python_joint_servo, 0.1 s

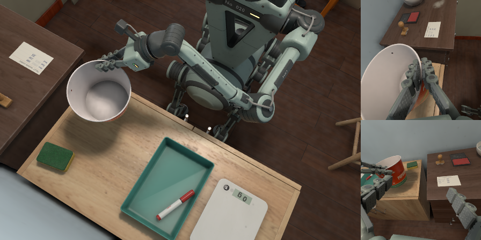R joints 12 75 59 122 94 -98 -139, 409 -431 294, 88 14 -45, -4 -93 -37, 116. L joints 87 -1 -51 84 -111 78 9, 567 -243 211, 32 -72 -62, -93 -38 -5, 5. Torso joints 199. Camera 877 129 959, -34 -13 -93, -50 87 6
right.servo_j([0.214, 1.316, 1.025, 2.128, 1.634, -1.713, -2.417])
right.gripper.move(0.116)
left.servo_j([1.518, -0.019, -0.882, 1.469, -1.937, 1.367, 0.151])
left.gripper.move(0.005)
torso.move(0.199)

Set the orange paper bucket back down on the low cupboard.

right.servo_j([0.215, 1.316, 1.025, 2.128, 1.634, -1.712, -2.417])
left.servo_j([1.472, -0.049, -0.971, 1.492, -2.030, 1.291, 0.075])
left.gripper.move(0.000)
